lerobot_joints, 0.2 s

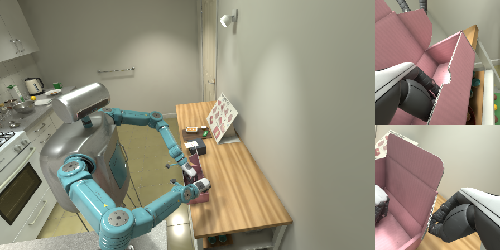R joints 91 54 -108 99 59 -15 51, 558 -170 135, 12 40 -91, 90 34 27, 0, tips 14 41 123, 21 51 126, 4 49 125. L joints 76 20 -104 84 41 -29 49, 519 -24 16, 8 -14 -99, -70 70 -15, 0, tips 15 -46 118, 24 -52 126, 4 -44 123. Torso joints 362. Base. Camera 454 -798 911, 7 85 -52, 99 -12 -6
{"right_j1.pos": 91.3, "right_j2.pos": 53.6, "right_j3.pos": -108.4, "right_j4.pos": 99.3, "right_j5.pos": 59.3, "right_j6.pos": -15.3, "right_j7.pos": 50.9, "right_grip.pos": 0, "right_thumb_x.pos": 14.5, "right_thumb_y.pos": 41.2, "right_thumb_z.pos": 123.4, "right_index_x.pos": 21.5, "right_index_y.pos": 51.4, "right_index_z.pos": 125.7, "right_middle_x.pos": 3.5, "right_middle_y.pos": 49.3, "right_middle_z.pos": 125.2, "left_j1.pos": 76.4, "left_j2.pos": 19.7, "left_j3.pos": -104.3, "left_j4.pos": 83.7, "left_j5.pos": 40.8, "left_j6.pos": -28.8, "left_j7.pos": 48.5, "left_grip.pos": 0, "left_thumb_x.pos": 14.7, "left_thumb_y.pos": -46.0, "left_thumb_z.pos": 117.9, "left_index_x.pos": 23.8, "left_index_y.pos": -52.4, "left_index_z.pos": 126.3, "left_middle_x.pos": 3.5, "left_middle_y.pos": -44.3, "left_middle_z.pos": 122.5, "t1.pos": 361.8, "forward.pos": 0.0, "left.pos": 0.0, "turn_left.pos": 0.0}

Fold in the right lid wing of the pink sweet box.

{"right_j1.pos": 76.0, "right_j2.pos": 54.2, "right_j3.pos": -91.3, "right_j4.pos": 106.1, "right_j5.pos": 31.6, "right_j6.pos": -27.3, "right_j7.pos": 69.6, "right_grip.pos": 0, "right_thumb_x.pos": 19.5, "right_thumb_y.pos": 73.2, "right_thumb_z.pos": 105.4, "right_index_x.pos": 18.4, "right_index_y.pos": 28.4, "right_index_z.pos": 112.7, "right_middle_x.pos": 4.5, "right_middle_y.pos": 39.3, "right_middle_z.pos": 118.2, "left_j1.pos": 75.7, "left_j2.pos": 19.2, "left_j3.pos": -104.9, "left_j4.pos": 82.3, "left_j5.pos": 41.1, "left_j6.pos": -28.3, "left_j7.pos": 48.2, "left_grip.pos": 0, "left_thumb_x.pos": 11.0, "left_thumb_y.pos": -41.8, "left_thumb_z.pos": 119.2, "left_index_x.pos": 24.8, "left_index_y.pos": -56.2, "left_index_z.pos": 127.2, "left_middle_x.pos": 1.4, "left_middle_y.pos": -51.2, "left_middle_z.pos": 127.2, "t1.pos": 361.1, "forward.pos": 0.0, "left.pos": 0.1, "turn_left.pos": 0.0}
